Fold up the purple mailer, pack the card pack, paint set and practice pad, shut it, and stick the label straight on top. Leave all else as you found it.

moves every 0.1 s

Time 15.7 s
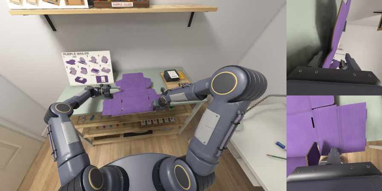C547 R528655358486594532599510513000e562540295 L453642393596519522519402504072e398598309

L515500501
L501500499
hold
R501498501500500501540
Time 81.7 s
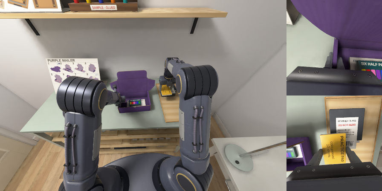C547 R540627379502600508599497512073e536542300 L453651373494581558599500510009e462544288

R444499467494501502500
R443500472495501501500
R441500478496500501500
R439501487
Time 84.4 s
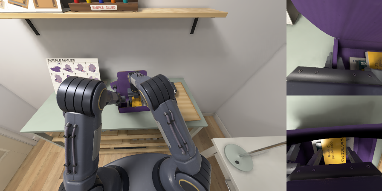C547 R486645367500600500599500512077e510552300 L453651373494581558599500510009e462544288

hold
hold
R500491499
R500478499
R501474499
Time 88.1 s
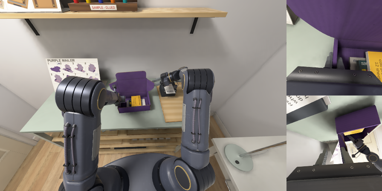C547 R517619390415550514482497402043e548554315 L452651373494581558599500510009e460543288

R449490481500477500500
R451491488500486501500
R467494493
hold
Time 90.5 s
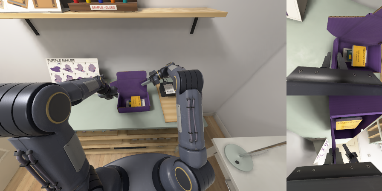C547 R497616384414550491511500401008e542557317 L446626363518589542597476509020e449534271

L461477503494503465500
L468479513496503469500
L473481525497503473500
L482486539498503479500
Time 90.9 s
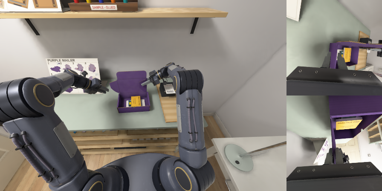C547 R497616384414550491511500401008e542557317 L433618370555576535579439508020e430540281

L489489547499502484500
L506492542499502489500
L522495525499501493500
L531497502
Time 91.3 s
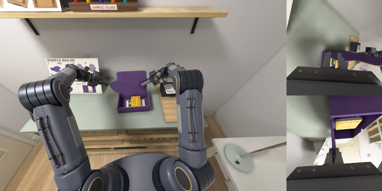C547 R497616384414550491511500401008e542556317 L437616385566568532569428508020e426552296

L531498482e513484485
L532498468501500500500e513476474
R500499498501501500500 L533500463
R499500494509502501500 L530503468
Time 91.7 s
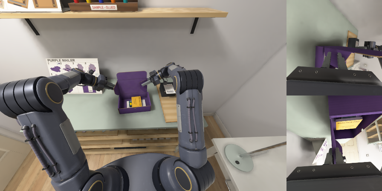C547 R497616383414550489514501401008e542557317 L449616373566567534569428507020e430543286

R499501489518503502500 L521506476
R501503484525504503500 L511509480
R501505481528502503500 L505512481
R501508480529502503500 L504515482
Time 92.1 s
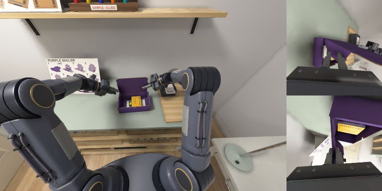C547 R498618377412547508511536407008e546548308 L453619365566567534569428507020e430540281

R500510480530501504500e513486481 L503518483
R500512482528500503500 L502518486
R500513483527500503500 L501518488
R500513485525500503500 L501518491
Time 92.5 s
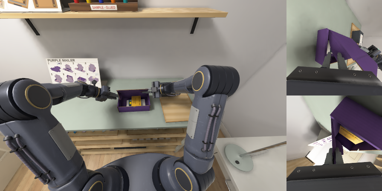C547 R498622371411536527507570429008e552543302 L453627360566567533569428507020e429540280

R500513486523499503500 L498514492500500501500
R500509491514499501500 L488493488501498507500
L478470483502497514500
R500501497 L485455479502497517500
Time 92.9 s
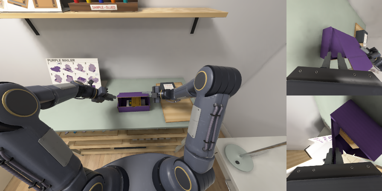C547 R498625368410530532507581441008e554544303 L448622355557574536577437508020e429536272

L497452479501497517500
L510454481501498516500
L518459485501499514500
L533474493500499510500
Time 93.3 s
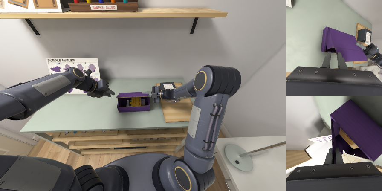C547 R498625368410530532507581441008e554544303 L453604348539584538589454509020e428531252

L546489502500499506500e518497502
L554500508500500503500e528497514
L556503510500500502500
L556503510
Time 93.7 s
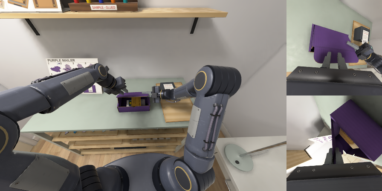C547 R498625368410530531507581441008e554544303 L474604352535586538591459510020e437530255

L552503510500500501500
L534502505
L513501501
hold
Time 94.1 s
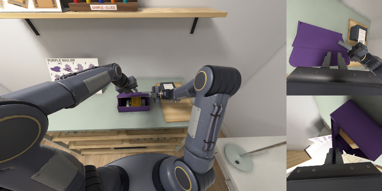C547 R498625368410530531507581441008e554544303 L486605354534586538591460510020e446530260

L499499499
hold
hold
L499499499
L498499499
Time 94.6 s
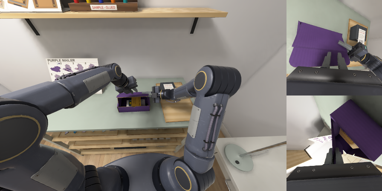C547 R498625368410530531507581441008e554544303 L486605354534586538591459510020e446530260

hold
hold
hold
L512505491500503500500
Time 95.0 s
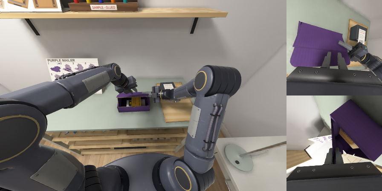C547 R498625368410530531507581441008e554544303 L486605354534586538591459509020e445530260

L522512484500506500500
L520522481
L508529484500502500500
R499499500500501501500 L503536491
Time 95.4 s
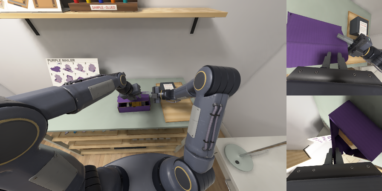C547 R499626368410531531508581442008e554544303 L492614348536586537591459504020e446530259

L501538500
L500532508
L499525511
R497494499501500503500 L499520511
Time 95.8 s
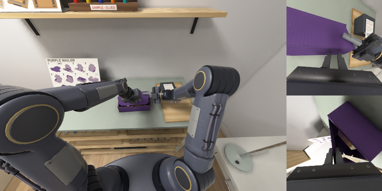C547 R499627368411531532508581442008e554544304 L492624351536586537591460504020e448532266

R497496497503500503500 L499518511
R498501495507500503500 L499514508
R500506493510499502500 L499509504
R500509492514499501500 L499506499
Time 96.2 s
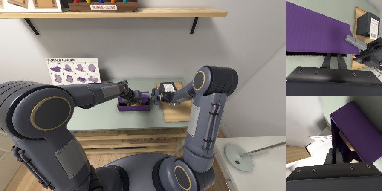C547 R498627367410525536505588452008e555546305 L492630353537586535591459504020e450534272

R500510492515499501500 L497501496501499501500
R499508493512499500500 L490488488501499508500e510494480
R499506494508499500500e496507509 L483475485500500515500e518491468
R499505494506499500500 L480474500500500521500
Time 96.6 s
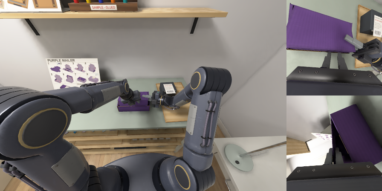C547 R498631365410518539505594467008e554549309 L488625349525590535596472504020e453532265

R500505497506499500500 L480484522499499523500
L484498540499499521500
L488509547500500516500
L492519547500500509500
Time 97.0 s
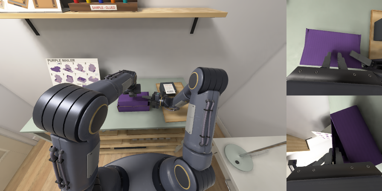C547 R498631365409516539505596471008e554550311 L482624362502594534600496505020e468537272

L495523543500500504500
L497516527
L499505510501500500500
hold
